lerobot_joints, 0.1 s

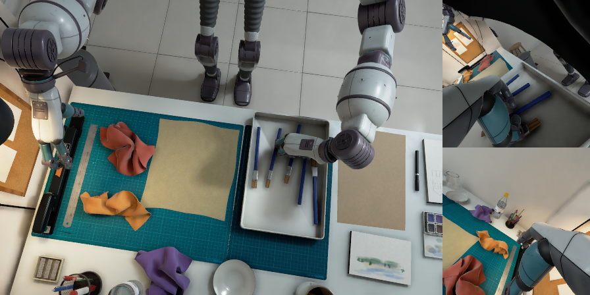R joints 37 27 -3 109 25 -91 10, 707 -339 226, 0 0 -100, 100 0 0, 119, tips 21 -14 152, 30 130 154, 6 130 155. L joints 35 34 -19 86 74 -91 -83, 600 277 8, 0 1 -100, 14 99 0, 8, tips 24 -38 133, 26 -79 135, 9 -54 93. Torso joints 530. Base. Camera 924 78 1038, -29 -3 -96, -14 99 1
{"right_j1.pos": 36.9, "right_j2.pos": 26.8, "right_j3.pos": -2.5, "right_j4.pos": 109.1, "right_j5.pos": 24.9, "right_j6.pos": -90.6, "right_j7.pos": 10.5, "right_grip.pos": 100, "right_thumb_x.pos": 21.3, "right_thumb_y.pos": -13.6, "right_thumb_z.pos": 151.9, "right_index_x.pos": 30.0, "right_index_y.pos": 129.6, "right_index_z.pos": 153.6, "right_middle_x.pos": 5.7, "right_middle_y.pos": 130.3, "right_middle_z.pos": 154.5, "left_j1.pos": 35.0, "left_j2.pos": 33.8, "left_j3.pos": -19.1, "left_j4.pos": 85.5, "left_j5.pos": 74.0, "left_j6.pos": -90.8, "left_j7.pos": -82.8, "left_grip.pos": 7, "left_thumb_x.pos": 24.1, "left_thumb_y.pos": -38.1, "left_thumb_z.pos": 133.0, "left_index_x.pos": 26.3, "left_index_y.pos": -78.9, "left_index_z.pos": 134.9, "left_middle_x.pos": 8.7, "left_middle_y.pos": -54.2, "left_middle_z.pos": 93.0, "t1.pos": 529.6, "forward.pos": 0.0, "left.pos": 0.0, "turn_left.pos": 0.0}

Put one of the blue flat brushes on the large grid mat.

{"right_j1.pos": 36.9, "right_j2.pos": 26.8, "right_j3.pos": -2.5, "right_j4.pos": 109.1, "right_j5.pos": 24.9, "right_j6.pos": -90.6, "right_j7.pos": 10.5, "right_grip.pos": 100, "right_thumb_x.pos": 21.2, "right_thumb_y.pos": -13.5, "right_thumb_z.pos": 151.9, "right_index_x.pos": 30.0, "right_index_y.pos": 129.5, "right_index_z.pos": 153.6, "right_middle_x.pos": 5.7, "right_middle_y.pos": 130.2, "right_middle_z.pos": 154.5, "left_j1.pos": 34.9, "left_j2.pos": 33.8, "left_j3.pos": -19.1, "left_j4.pos": 85.5, "left_j5.pos": 74.0, "left_j6.pos": -90.8, "left_j7.pos": -82.8, "left_grip.pos": 6, "left_thumb_x.pos": 24.1, "left_thumb_y.pos": -39.1, "left_thumb_z.pos": 133.0, "left_index_x.pos": 26.3, "left_index_y.pos": -76.9, "left_index_z.pos": 134.9, "left_middle_x.pos": 8.7, "left_middle_y.pos": -54.2, "left_middle_z.pos": 93.1, "t1.pos": 529.5, "forward.pos": 0.1, "left.pos": 0.2, "turn_left.pos": 0.0}
